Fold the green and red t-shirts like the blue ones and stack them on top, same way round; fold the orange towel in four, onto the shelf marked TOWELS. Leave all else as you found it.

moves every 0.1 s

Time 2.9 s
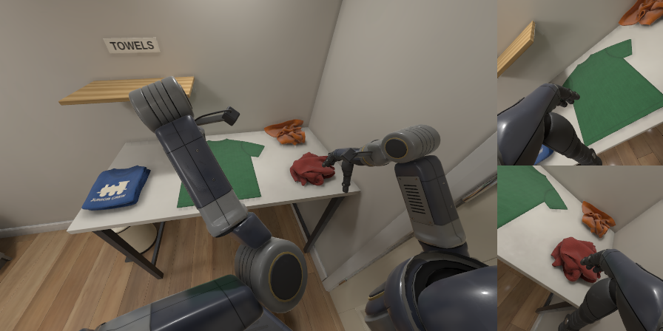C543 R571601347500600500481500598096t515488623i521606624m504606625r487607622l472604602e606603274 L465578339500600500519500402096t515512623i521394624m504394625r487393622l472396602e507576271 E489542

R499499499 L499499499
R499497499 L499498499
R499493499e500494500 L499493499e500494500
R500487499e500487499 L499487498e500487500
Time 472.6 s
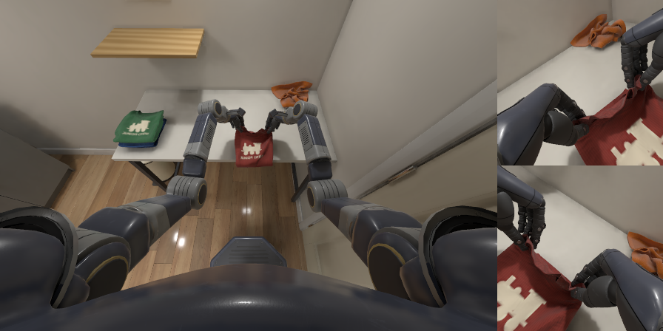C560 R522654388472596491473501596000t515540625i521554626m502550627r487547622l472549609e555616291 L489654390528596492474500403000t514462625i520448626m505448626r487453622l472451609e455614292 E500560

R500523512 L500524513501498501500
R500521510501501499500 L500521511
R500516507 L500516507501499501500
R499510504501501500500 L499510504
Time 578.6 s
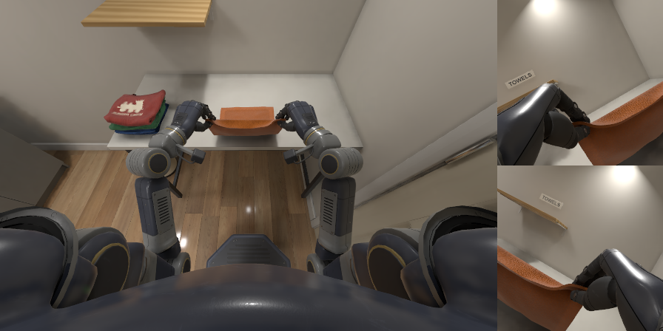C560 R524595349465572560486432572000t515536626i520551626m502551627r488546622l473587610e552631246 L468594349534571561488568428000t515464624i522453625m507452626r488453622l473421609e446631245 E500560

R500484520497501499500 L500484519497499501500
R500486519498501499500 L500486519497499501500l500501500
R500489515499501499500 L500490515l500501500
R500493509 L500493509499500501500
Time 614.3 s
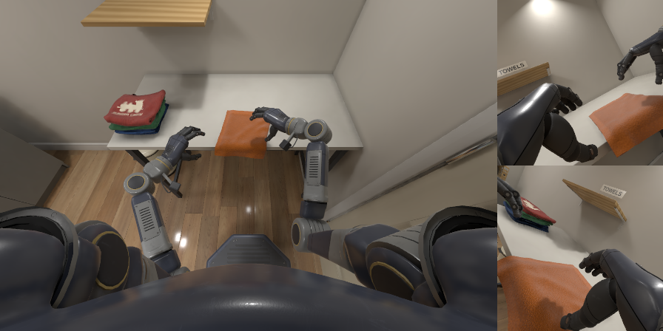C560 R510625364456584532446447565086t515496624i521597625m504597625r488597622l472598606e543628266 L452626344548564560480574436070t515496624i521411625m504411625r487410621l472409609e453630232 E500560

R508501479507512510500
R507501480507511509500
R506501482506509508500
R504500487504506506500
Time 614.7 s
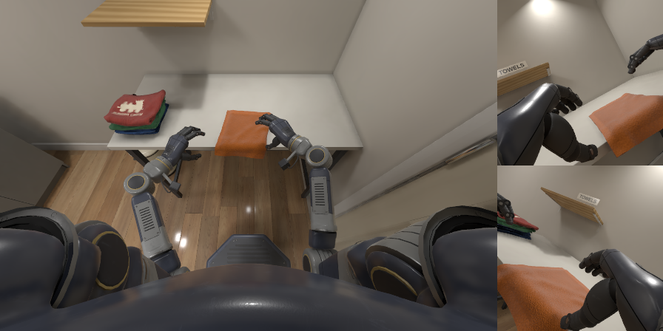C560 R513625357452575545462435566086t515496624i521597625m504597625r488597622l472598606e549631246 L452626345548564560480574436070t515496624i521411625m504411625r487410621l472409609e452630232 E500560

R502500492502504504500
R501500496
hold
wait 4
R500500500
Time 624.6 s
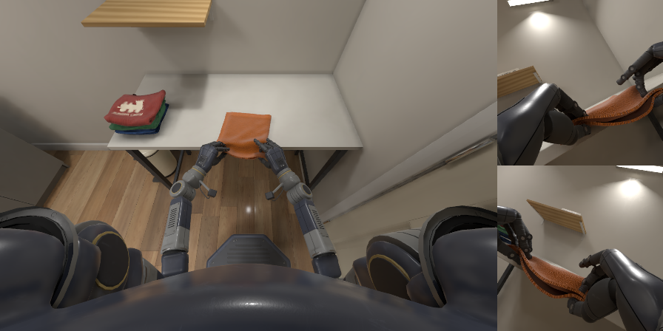C560 R510645350449552568483416551031t515526623i521597627m504548624r487565622l472590609e554629229 L474643351550552569483584449001t516464626i523449626m504448627r487452621l472451609e452630230 E500560

Rt502526492i499484502m500493497r500508499
Rt502518494i500488500m501493498r500500499
Ri500493500m501491498r500497500l500498500
Rt500512496i500496499m501491496r500496500
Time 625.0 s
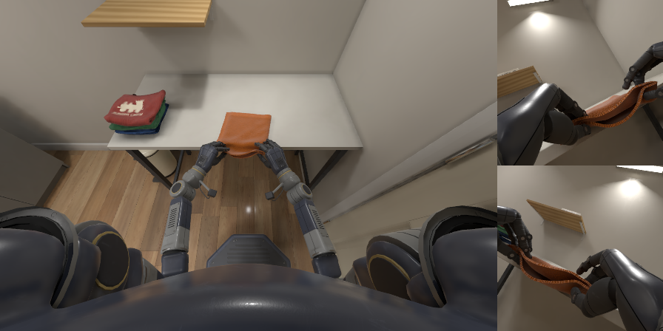C560 R510645350449552568483416551009t518540620i520583628m503547626r487568621l473588609e554629229 L474643351550552569483584449001t516464626i523449626m504448627r487452621l472451609e452630230 E500560

Rt499512496i500497499r500496501
Ri500496499r500496500l500498500
Rt499510497i500496499r500496500
Rt499513495i500493498r500492500
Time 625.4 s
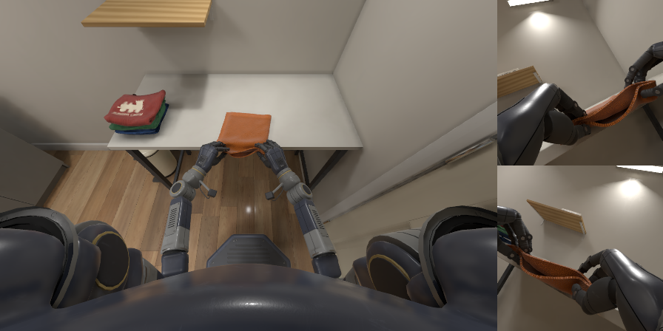C560 R510645350448552568483416551001t519546619i520578626m502547625r487563622l472585609e554629229 L474643351550552569483584449001t516464626i523449626m504448627r487452621l472451609e452630230 E500560

Rt499513495l500499500
Ri500496499r500494500l500499500
Rt498510496l500499500
Ri500498500l500499500
Ri501499500r500497499l500499500
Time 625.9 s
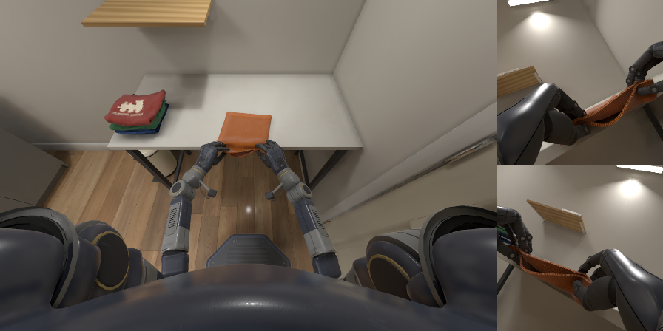C560 R510644350448552568483416551000t520551618i520573625m502547625r487558622l472583609e554629229 L474643351550552569483584449001t516464626i523449626m504448627r487452621l472451609e452630230 E500560

Ri502495501
Ri502488498
hold
Ri500488497
Ri499489497
Ri499489497
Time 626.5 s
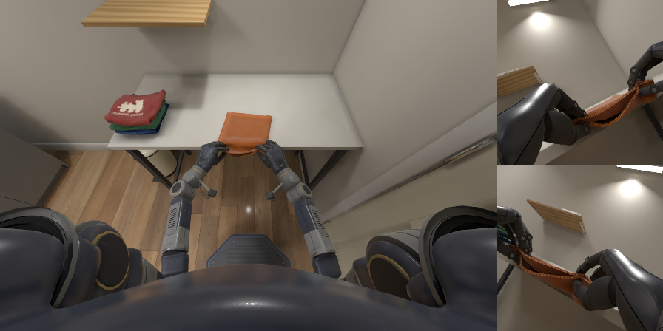C560 R510645350449552568483416551000t520550618i523567625m502546625r487557622l472583609e554629229 L474643351550552569483584449001t516464626i523449626m504448627r487452621l472451609e452630230 E500560

Ri499489497
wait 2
R500498498i499489497 L500501499
R501496497 L500499497
R501493495499500500500 L501496495
R502490493 L502491493499499500500
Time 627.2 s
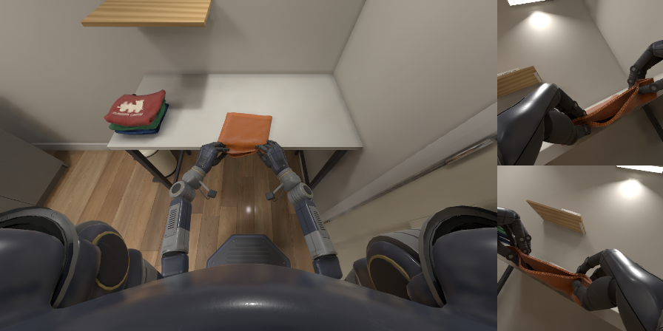C560 R510643349448552568483416552000t520550618i523567625m502546625r487556622l472583609e555629227 L474643350550553569483584448001t516464626i523449626m504449627r487455620l472451609e452629228 E500560

R503488492499501499500 L503487491
R503486492499501499500 L503486490499500500500
R502485493499501500500 L503485492498500500500
R502485494499501500500 L503485494498499500500
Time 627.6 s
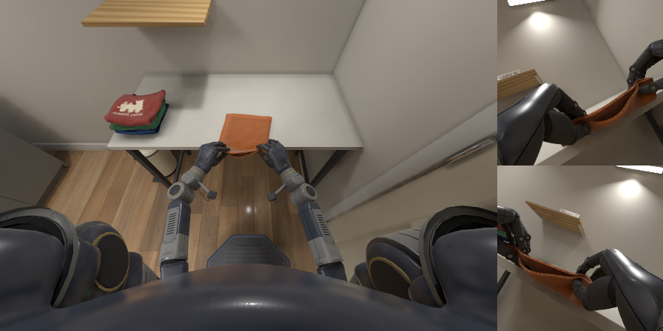C560 R511638346450554568483417553000t520550618i523567625m502546625r487556622l472583609e556628223 L475638347550554568484583446001t516464626i523449626m504449627r488455620l472451609e453628224 E500560

R503485497498501499500 L503485497499499501500
R504484498498501499500 L504484498498499501500
R503483499498500499500 L504483499498499501500
R503483499497500499500 L504482499498499501500
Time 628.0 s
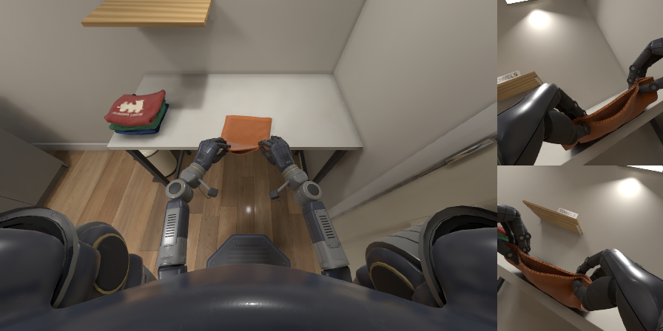C560 R513631345451557566482419556000t520550618i523567625m502546625r487556622l472583609e559627222 L477630346548557567483581443001t516464626i523449626m504449627r488455620l472451609e453628222 E500560

R503482499497501499500 L504482499497499501500
R504482499497502499500 L504483499497499501500
R503484499498501499500i499489497 L504484499497499501500
R503485500498501499500 L504486500497499501500
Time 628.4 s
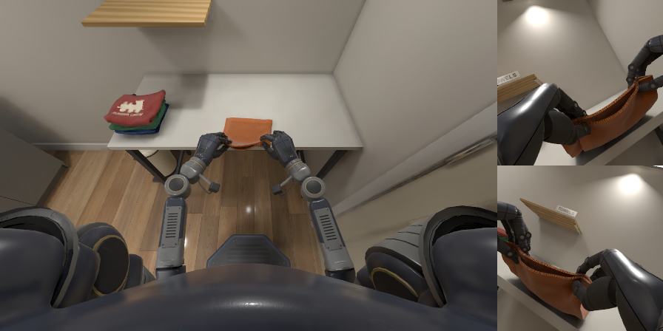C560 R514624345453560565482422560000t520550618i523567625m502546625r487556622l472583609e560627223 L478623346546561565483578439001t516464626i523449626m504449627r488456620l472451609e452628223 E500560

R502487501497501499500 L504487502497499501500
R502488504496501499500 L503487504497499502500
R502488508495501498500 L502488507496499502500
R502489512495501498500 L501489511495499501500
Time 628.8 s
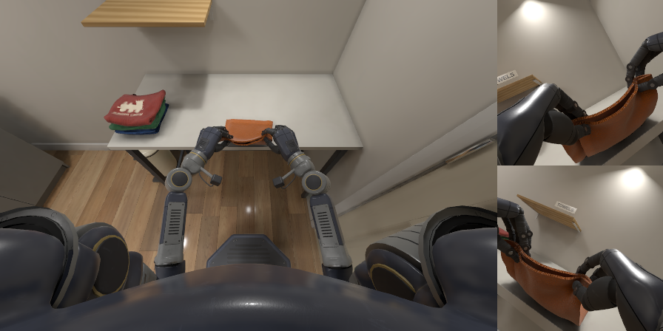C560 R515619347456565562481426564000t520550618i523567625m502546625r487556622l472583609e557629227 L480618348543565562482574435001t516464626i523449626m504449627r488456620l472451609e450629227 E500560

R502490515495501498500 L502490515495499501500
R502491516496501498500 L502491517496499502500
R502493516496502499500 L501493516496499502500
R501495516495502499500i499489497 L501495515496499501500
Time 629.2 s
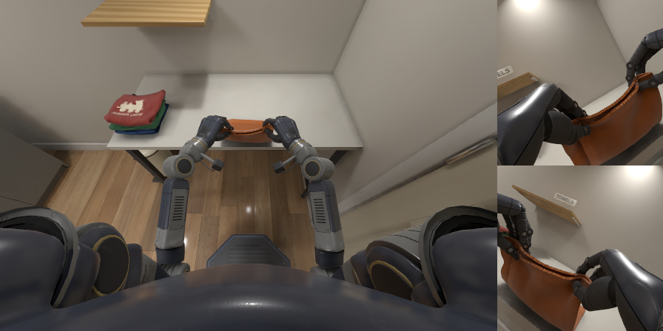C560 R516616353458570558480430569000t520550619i523567625m502546625r487556622l472583609e553631238 L480615354541570559481570431000t516464626i523449626m504449627r488456620l472451609e447631239 E500560

R500498515495501498500 L501497515495499502500
R500500514496501498500 L501500514495499502500
R500502514496501498500 L501503514495499502500t503465484
R500504514495501498500 L501504514495499502500
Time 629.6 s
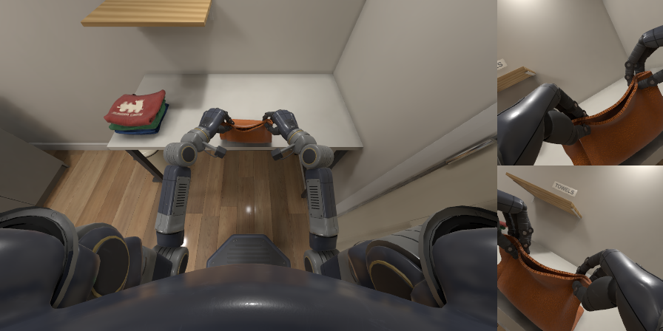C560 R516616361461575553480437575000t520550619i523566625m502546625r487556622l472583609e550631247 L480615362538576553481563425000t516465626i523449626m504449627r488456620l472451609e444631249 E500560

R500506515495501498500 L501505515495499502500
R500507514495501498500 L500507515495499501500
R500507513495501498500 L500507513495499501500
R500508512495501498500 L500507511496499502500
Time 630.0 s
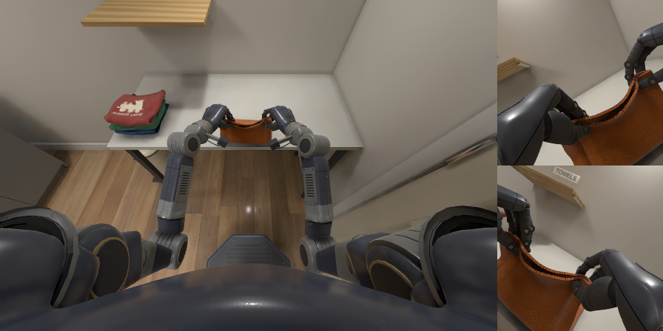C560 R516619367464580547479444580000t520550619i523566625m502546625r487556622l472583609e548631255 L481619368536580547481556420000t516465626i523449626m504449627r488456620l472451609e442630257 E500560

R500508510495501498500 L500508510496499502500
R500508509495500498500 L500509509495499502500
R500510508496500498500i499489496 L500510508495499502500
R500512508496501498500 L501512508495500502500
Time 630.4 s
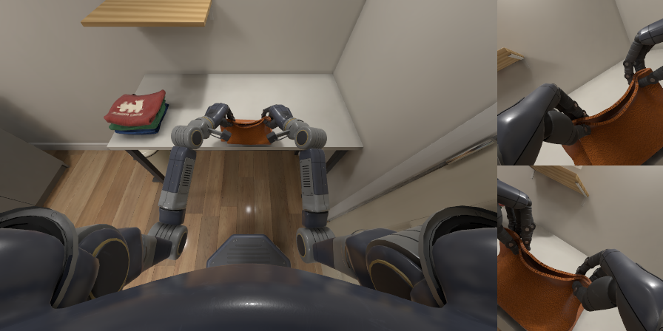C560 R516624371467585542478450584000t520550619i523566625m502546625r487556622l472583609e547630260 L480623372533585542480550416000t516465626i523449626m504449627r488456620l472451609e441629262 E500560

R500513507496501499500 L501513507495500502500
R499513506496500499500 L500513506496500502500
R500513504496500498500 L500513505496499501500
R500511503496500498500 L500512503497499501500
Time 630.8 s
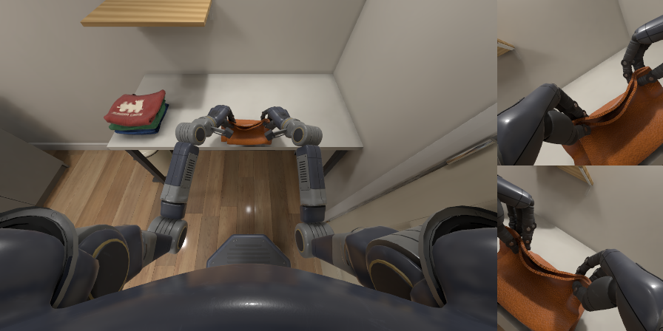C560 R516630374469588536478456587000t520550619i523566624m502546625r487556622l472583609e546629263 L481629375531588536479543412000t516465626i523449626m504449627r488456620l472451609e441628266 E500560

R500508502497500499500 L500508502498500501500
R500505501 L500504501
L500501500499500501500
L500500499
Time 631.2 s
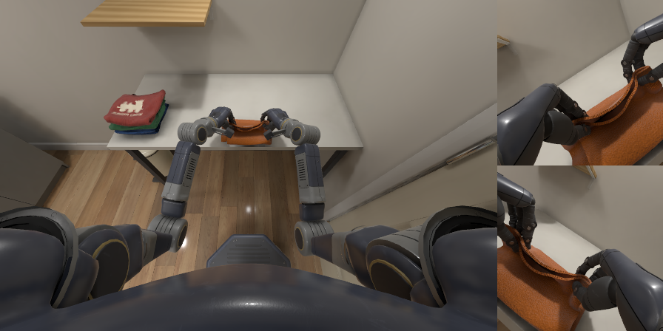C560 R516632375470589534477459588000t520550619i523566624m502546625r487556622l472583609e546629264 L480632376529589534479541411000t516465626i523449626m504449627r488456620l472451609e441628267 E500560

L500499499500500500500
hold
hold
R500500500499500500500 L500500500
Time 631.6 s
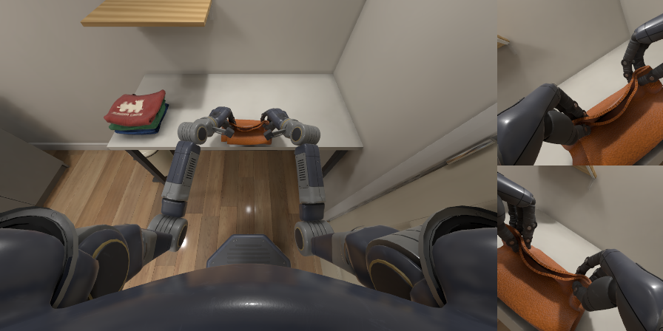C560 R516632375470589534477459588000t520550619i523566624m502546625r487556622l472583609e546629264 L480632376529589534479541411000t516465626i523449626m504449627r488456620l472451609e441628267 E500560

R500500502 L501500502499500500500
R501500505498500499500e494497508 L502500506498500501500
R502500508498500499500 L502501508497500501500
R502501509497500499500 L502501509497500501500
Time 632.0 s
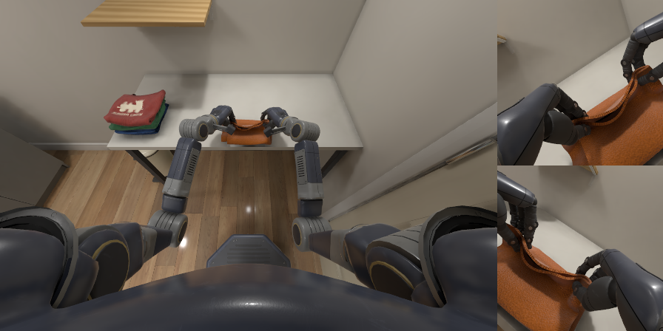C560 R516633377471590531477461589000t520550619i523566624m502546625r487556622l472583609e544628267 L481633379529590531479538410000t516465626i523449626m504449627r488456620l472451609e440626270 E500560

R502501509497500499500 L502501509497500500500
R502500510497500500500 L502500510498500500500
R502501509497501500500 L501500510498500501500
R502501509498501499500 L501501510497500501500
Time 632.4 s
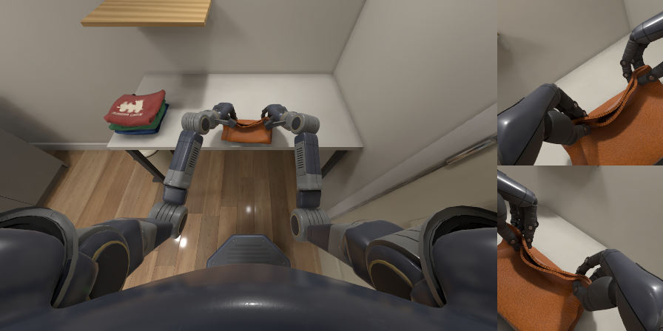C560 R517634381471592527477466591000t520549619i523566624m502546625r487556622l472583609e543625273 L482633383528592528478534409000t516465626i523449626m504449627r488456620l472451609e440624276 E500560

R502501509498500499500 L502501509497500501500
R502501506498500499500 L502501506
R501500503 L501500503
Ri498489496 L500499501500500500500
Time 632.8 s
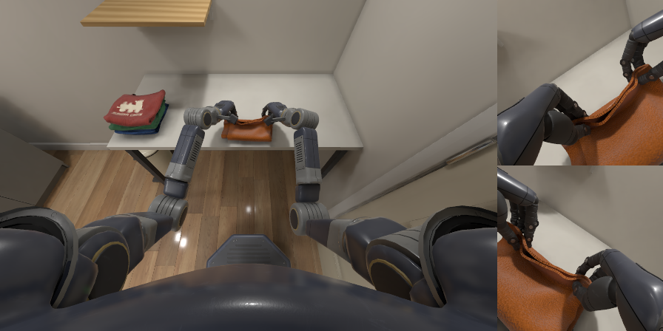C560 R518635384473593524476469592000t520549619i523566624m502546625r487556622l472583609e542624276 L482634386527593525478531408000t516465626i523449626m504449627r488456620l472451609e440622279 E500560

hold
hold
R500499500
Rt495484505i499497501m502508499r500507500l500487500 Lt503465485
